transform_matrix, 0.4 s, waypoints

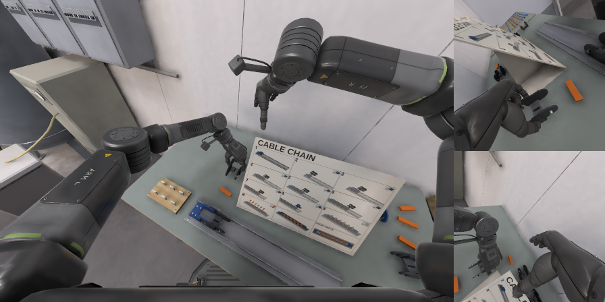R 478 -106 345, 0 0 -100, 100 0 0, 96, tips 15 -12 123, 21 106 124, 4 106 125, -13 107 122, -28 104 102. L 481 -40 63, 0 0 -100, 48 88 0, 33, tips 15 -14 124, 15 -80 126, 6 -44 66, -10 -40 59, -21 -40 53. Base. Head 0 48. Camera 72 -1 623, 67 0 -74, 0 -100 0
right matrix: 0.000 1.000 -0.003 0.478 1.000 0.000 0.001 -0.106 0.001 -0.003 -1.000 0.345; gripper: 0.096; thumb: 0.015 -0.012 0.123; index: 0.021 0.106 0.124; middle: 0.004 0.106 0.125; ring: -0.013 0.107 0.122; little: -0.028 0.104 0.102
left matrix: -0.879 0.477 0.002 0.481 0.477 0.879 0.001 -0.040 -0.001 0.002 -1.000 0.063; gripper: 0.033; thumb: 0.015 -0.014 0.124; index: 0.015 -0.080 0.126; middle: 0.006 -0.044 0.066; ring: -0.010 -0.040 0.059; little: -0.021 -0.040 0.053
base: 0.000 0.000 0.000
head: -0.001 0.837

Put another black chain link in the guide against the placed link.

right matrix: -0.001 1.000 -0.003 0.478 1.000 0.001 -0.001 -0.107 -0.001 -0.003 -1.000 0.345
left matrix: -0.883 0.469 0.002 0.481 0.469 0.883 0.001 -0.040 -0.001 0.001 -1.000 0.103; gripper: 0.018; thumb: 0.018 -0.047 0.116; index: 0.019 -0.046 0.117; middle: 0.006 -0.045 0.063; ring: -0.010 -0.042 0.057; little: -0.021 -0.041 0.052
head: 0.016 0.830
